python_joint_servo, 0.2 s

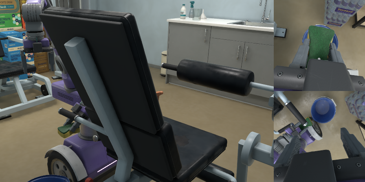R joints 14 -9 -22 97 -20 79 -11, 247 -473 948, 1 0 -100, -40 -92 0, 94. L joints -61 73 -9 110 -50 -35 18, 217 -326 615, -9 -73 -68, -100 6 7, 45. Torso joints 13. Camera 1269 -1045 1257, -61 71 -34, 76 66 2
right.servo_j([0.245, -0.163, -0.390, 1.700, -0.343, 1.384, -0.200])
right.gripper.move(0.094)
left.servo_j([-1.066, 1.268, -0.153, 1.918, -0.871, -0.614, 0.321])
left.gripper.move(0.045)
torso.move(0.013)

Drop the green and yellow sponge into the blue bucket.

left.servo_j([-1.104, 1.405, -0.104, 1.752, -0.837, -0.573, 0.333])
left.gripper.move(0.042)
